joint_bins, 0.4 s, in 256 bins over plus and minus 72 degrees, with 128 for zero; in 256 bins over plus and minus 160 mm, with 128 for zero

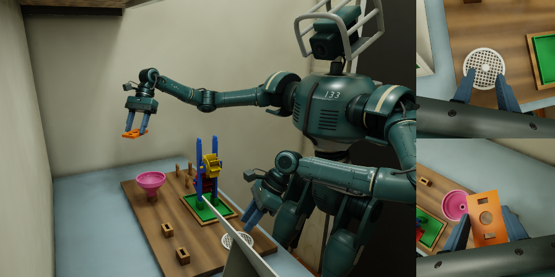R joints 71 52 -40 71 -102 88 -21, 607 -393 253, 45 27 -85, 52 -85 0, 51. L joints 71 42 -84 114 -126 66 45, 487 91 86, 43 -26 -86, -50 -86 1, 34. Torso joints 428. Base. Camera 995 648 588, -53 -78 -32, -83 56 0

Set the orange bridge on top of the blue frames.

127 128 129 167 115 137 185 94 128 128 128 128 128 128 128 78 128 128 128 128
